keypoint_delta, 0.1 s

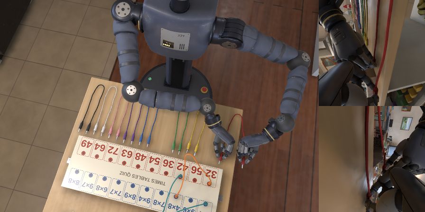R 241 1281 284, -20 57 -80, 96 -5 -28, 0, tips 14 37 122, 16 60 124, 7 44 71, -10 41 64, -21 39 57. L 330 1259 262, -23 57 -79, 97 5 -24, 1, tips 13 -35 123, 16 -58 125, 7 -44 66, -10 -42 59, -22 -41 53. Base. Camera 1291, -1 93 37, 100 1 0

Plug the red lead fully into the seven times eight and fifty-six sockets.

R498494498496503503505502501t502507498i501491497m500500497r500500497l501501498 L499494500496500501505501499t501497500i500503499m500500500r500500500l500500500 B500500500
